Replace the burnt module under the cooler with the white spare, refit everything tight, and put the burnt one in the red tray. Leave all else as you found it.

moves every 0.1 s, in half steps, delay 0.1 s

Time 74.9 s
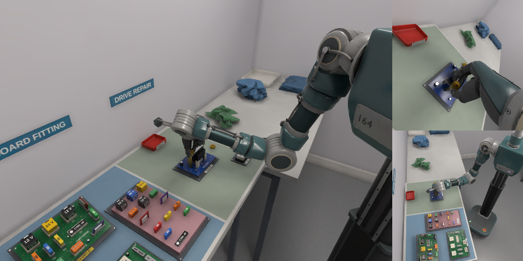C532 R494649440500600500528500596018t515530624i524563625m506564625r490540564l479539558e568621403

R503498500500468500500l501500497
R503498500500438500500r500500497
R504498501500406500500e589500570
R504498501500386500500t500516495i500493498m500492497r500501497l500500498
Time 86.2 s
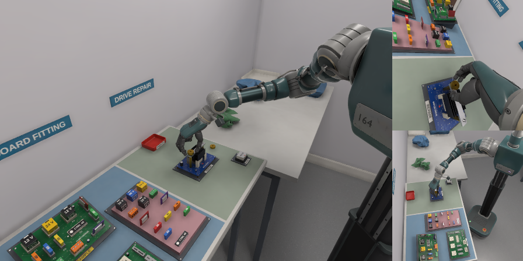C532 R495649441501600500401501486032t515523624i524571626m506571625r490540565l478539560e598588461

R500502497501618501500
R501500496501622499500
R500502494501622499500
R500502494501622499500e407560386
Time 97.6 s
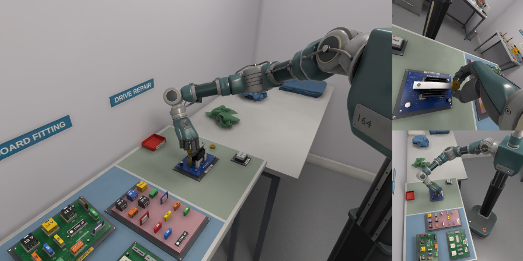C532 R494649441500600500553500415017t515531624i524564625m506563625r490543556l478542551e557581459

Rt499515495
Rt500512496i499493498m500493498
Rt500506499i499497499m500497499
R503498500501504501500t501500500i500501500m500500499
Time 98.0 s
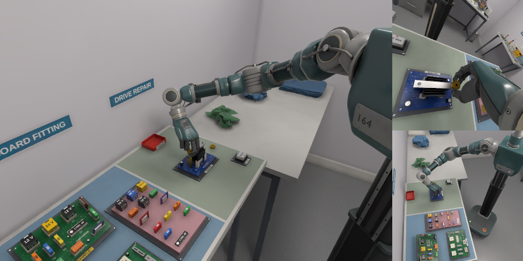C532 R494649441500600500554500416018t514531624i524564625m506564625r490543556l478542551e556581459

R503498500501522501500t500499500i500501500m500501500
R503498500500544500500t500498500i500501500m500501500
R503498500500572500500t500498500i500502500m500502500
R501500499501596501500t500496500i500503500m500503500
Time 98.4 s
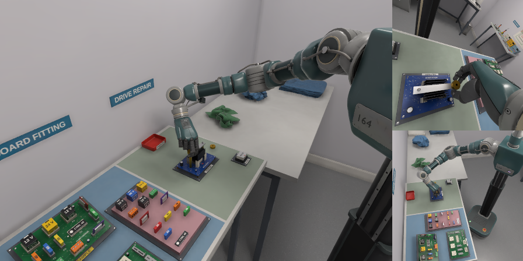C532 R494649441500600500535500406022t514529624i524567625m506566626r490543556l478542551e559580461

R501498499500610503500t501496500i500504500m500504500r500499502l501498502
R503496497500616503500t501496500r500498506l500499503
R503496497500612503500r500500505l500498506
R501496496500602503500m501500500r500499503
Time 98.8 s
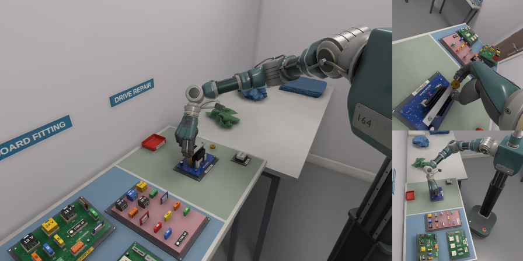C532 R495649441501600501460501408031t515524624i524571625m506570625r490541560l478540554e576576468

R501498496500592503500i500499500r500500502l500500503e565494506
R501498496499588501500r500500502l501500502e568536483
R503498497499588501500r500500502e568572461
R503498497500590503500r500500502e560590444
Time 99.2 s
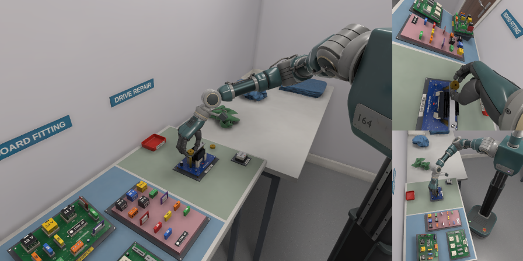C532 R494649441501600500413501451031t515524624i524570625m507570625r490541563l478539558e590576469

R503500497501596501500r500500502l500500501
R503500497501602501500r500500502
R500500497500610500500r500499501
R500502497501618499500
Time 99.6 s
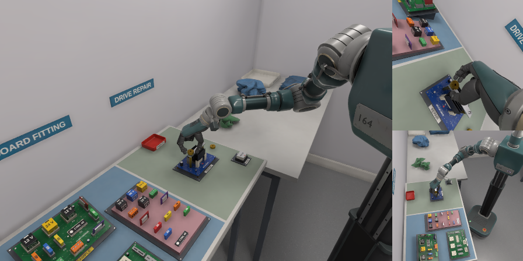C532 R495648441499600500402500517031t515524624i524570625m507570625r490541566l479539560e601596454

R500502494501622499500
R500500494501624499500
R500500494501622499500
R500502494501622499500
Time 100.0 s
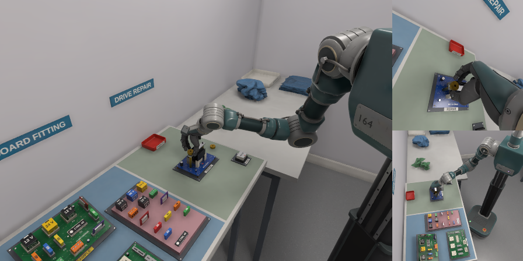C532 R494648441499600499448500586031t515524624i524570625m507570625r490540566l479539560e592616428

R501502493501614499500e393518409
R501500493501602499500
R503498494500568497500
R503498494500532497500
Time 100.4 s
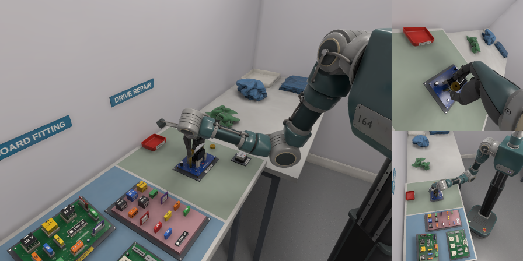C532 R494648441499600500521500598031t515524624i524570625m507570625r490540566l479539560e572621409

R503498497
hold
hold
Ri500499500m500498500
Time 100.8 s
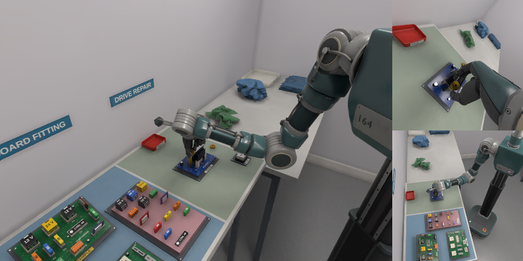C532 R494648440500600500529500596031t515524624i524570625m507570625r490540566l479539560e568621406

Rt500504500i500495500m500495500
Rm500495500
Rt500504500i500495500m500494500
Rt500503500i500495500m500494500
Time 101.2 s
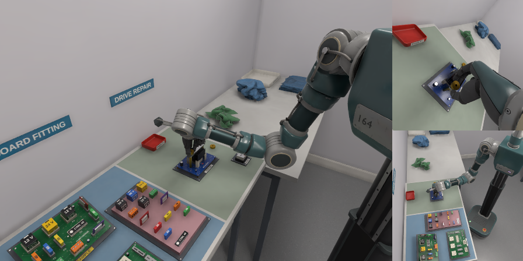C532 R494648440500600500528500596023t515527624i524565625m507565626r490540566l479539560e568621406

Rt500503500i500495500m500494500
Rt500501500i499499500m500498499
Rt501508498i499496498m499496497r500500499l500500499
Rt501516495i498493497m499493496r500500497l501500497
Rt501518494i499491497m499491496
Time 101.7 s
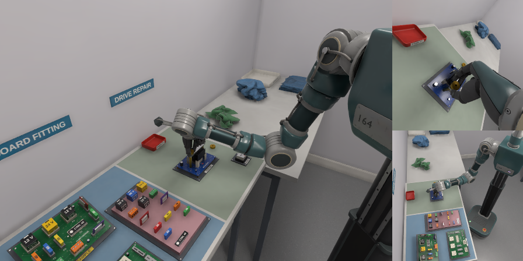C532 R494648440500600500528500596019t515528624i524563625m506562625r490540565l478539559e568621406

R503498497500498500500t501516496i499492498m500492497r500500497l501501497
R503498500500482500500t501511497i499493498m500493498r500500497
R503496500499460501500r500500497l500500498
R504496501499428501500r500500497l500500498e568500554
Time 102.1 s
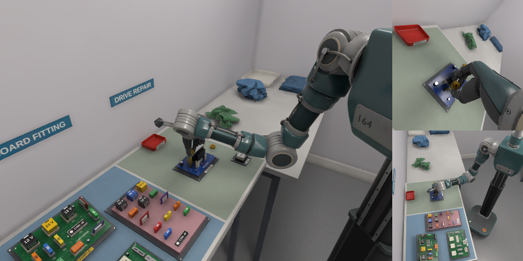C532 R494648440500600500520500598018t515529624i524563625m506562625r490540561l479540555e569621407

R503498503500400500500r500500497l500500498
R501498501500382500500t500513496l500501498e603476601
R503498500500378500500t500515496i499493498m500494497r499501498l500501498
R503496500499376501500t500517495i499492498m500493497
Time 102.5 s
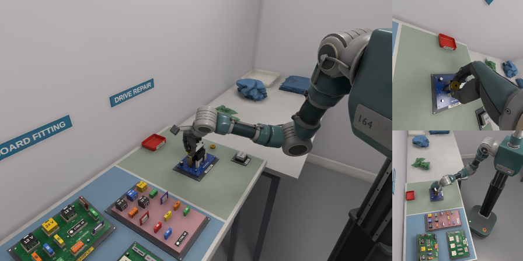C532 R494648441501600500452500588018t516528624i524562625m506561625r491540558l479541553e586620421

R501496501499376501500t500518495r500501499l500501499e570414631
R501496501499380501500i498491497r500502499l500501499
R500498500499384501500
R500496500499394501500t499517495
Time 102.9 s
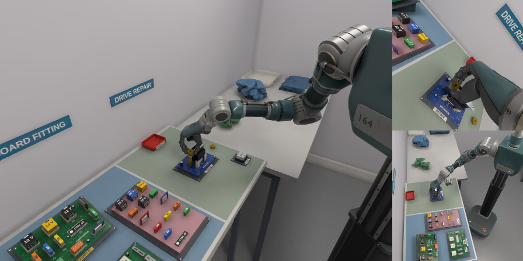C532 R495649441500600500402500521017t516529624i524563625m506561625r490542556l478542551e600604446

R500496500499404501500e465382596
R500498500500412500500
R501498501500416500500e446436542
R500498503500418500500
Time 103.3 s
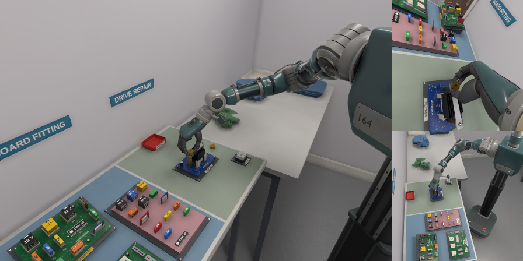C532 R495649441500600500410500456017t515530624i524563625m506562626r490542556l478542551e595581466

R500498503499416499500
R500498503499404499500
R501498501499390499500
R501498501500380500500m500491496r500501499
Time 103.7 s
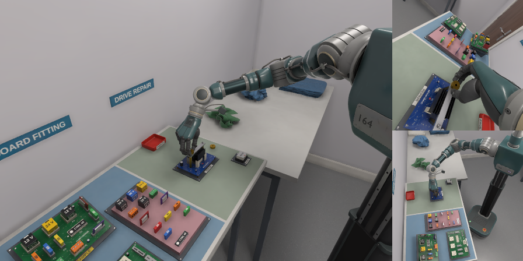C532 R495649441500600500454500411017t515530624i524563625m506562626r490542556l478542551e583577468

R501498501500376500500
R501498501499384499500
R501498501500398497500
R503498503501430499500
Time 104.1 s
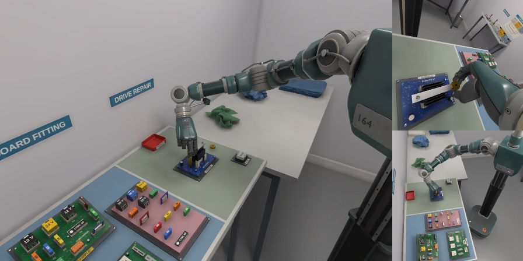C532 R494649440499600499534499406017t515530624i524563625m507562625r490543556l478542551e563580462

R503498503501468499500
R503498503501492499500
hold
Rt500514495
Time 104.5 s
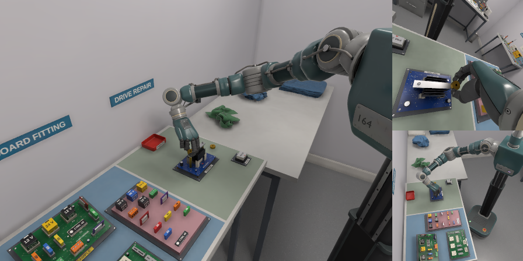C532 R494648441500600499554499416017t514530624i524563625m507563626r490543556l478542551e556581459

R501498501503502500500t500506498i499496499m500496498
R501498501503506500500t501500500i500501500m500501500
R503498503500522500500t500499500
R503498503500544500500t500498500i500502500m500501500
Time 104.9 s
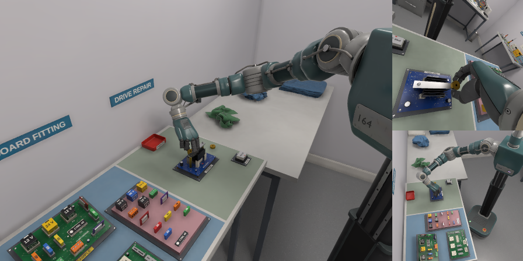C532 R494648441500600500552500415020t515529624i524565626m507564626r490543556l478542551e556581459

R501498501501574501500t500498500i500502500m500501500
R500498500501600501500t500496500i500503500m500503500
R501498499500618500500t500496500i499505499m500505499r500498504l501498502
R503496500500622500500l500499503
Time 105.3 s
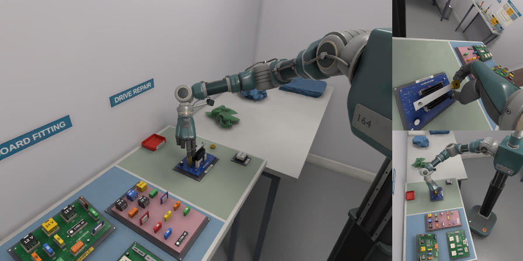C532 R494649441500600500499500400027t514526624i524568626m507568626r490543556l478542551e567579464

R503496497499614501500m499502500r500498507l500498506
R503496497500602503500i500500501l500499503
R501498496500594503500t501499501r500500504e569506499
R501498496500590503500r500500502l501500502e571548475
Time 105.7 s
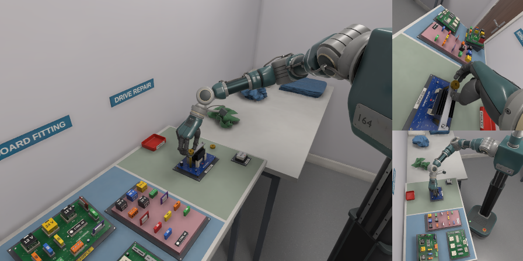C532 R495648441501600500430500429032t514524624i523571625m506571626r490540563l478540556e585575469

R501498499499590501500i500499500r500500502e567578454
R503498500500590500500r500500502e556590440
R501498499500596500500l500500502
R501502496501604499500
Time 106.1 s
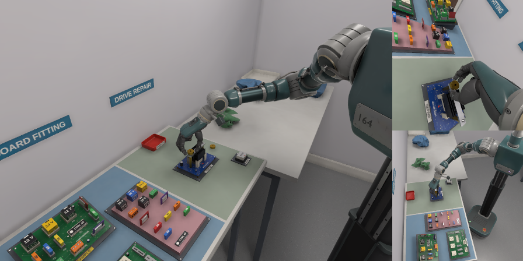C532 R495648441500600499401500484032t515523625i524570626m506571626r490540566l479539558e598587462

R500500497503614500500
R500500497503620500500
R501500496501622499500
R501502496501622499500
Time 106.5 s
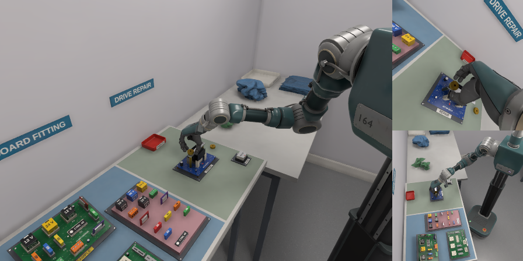C532 R495648441499600499420500560032t515523625i524570626m506571626r490541566l479539559e599609439

R500502494501622499500
R501502493501622499500e390532395
R501500493500612497500
R501500493500596497500
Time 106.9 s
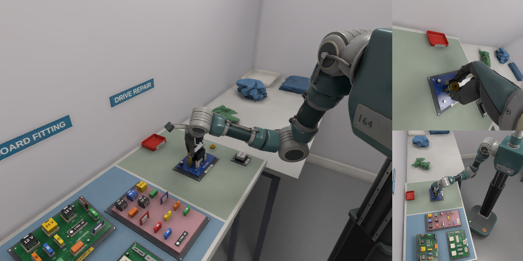C532 R494648441499600500492500600032t515523625i524570626m506571626r490541566l479539560e581621415

R501500493500562497500
hold
hold
hold
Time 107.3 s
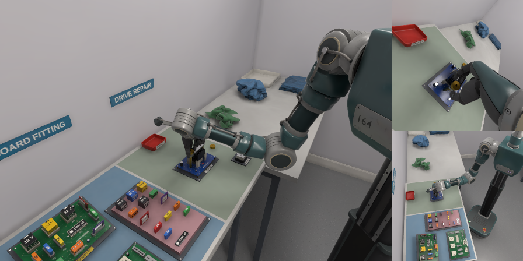C532 R494648440500600500528500596032t515523625i524570626m506571626r490541566l479539560e568621405

hold
hold
Rt500503500i500496500m500497500
Rt500506500i500494500m500494500
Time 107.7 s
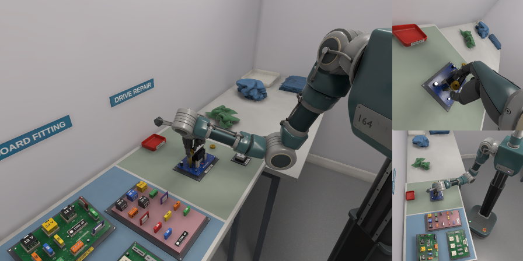C532 R494648440500600500528500596032t515523625i524570626m506571626r490541566l479539560e568621405

Rt500506500i500494500
Rt500506500i500493500m500494500
Rt500501500i500493500m500494500
Ri500499499m500494499
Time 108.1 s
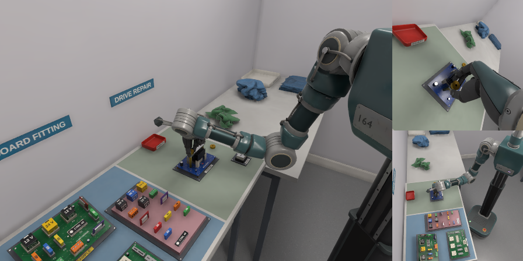C532 R494648440500600500528500596021t515528625i524564626m506564626r490541566l479539560e568621405

Rt500509498i499495498m500497498
Rt501517495i499492497m500496497r500500497l500500498
R503498497500498500500t501518495
R501496499500480500500t502516496i499491498m500495498r500500497l501500497
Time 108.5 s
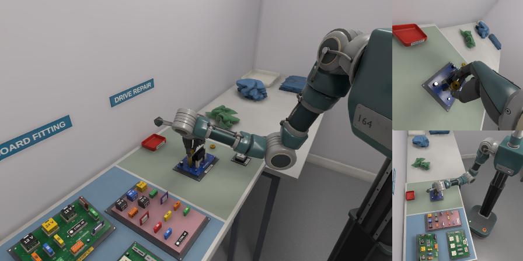C532 R494648440500600500528500596018t515529625i524563626m506562625r490541564l479539558e568621405

R501496501501454501500m500494498r500500497e541502536
R501496501500422503500t502514496i498490497l501501498
R503496503499396501500r500500497l500500498e596490585
R501496501500380500500t503517495l500500498
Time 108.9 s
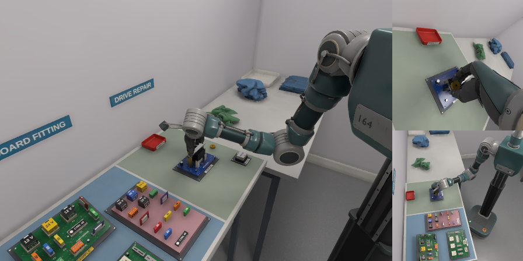C532 R494648440500600500489500599018t515529625i524563626m506562625r490541561l479540556e576622411

R501496501500376500500t503519494i498490497m500494497r500500497l500500498
R500496500499376501500t502521493m500494497l500501498e586434624
R500496500499378501500i498489496m500493497r500501498l500501498
R500496500499382501500i498488496l500501498
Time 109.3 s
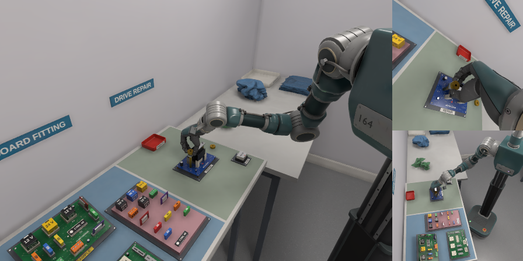C532 R495648441501600500417501556017t515530625i524563626m506562625r491540558l479540553e595614433

R500496500499386501500r499501499
R497496500499394501500
R497496500499404501500t504520494r499501499l500501499
R500496500499412501500e450406566
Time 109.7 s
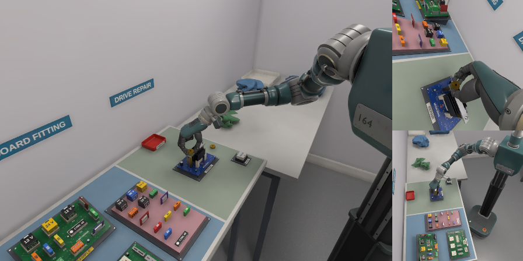C532 R494648441500600500402500481017t514530624i525563626m506562625r490542557l478541551e599591458

R500496500500414500500e446444536
R500496500500414500500
R500498500500408500500
R500498500499396499500
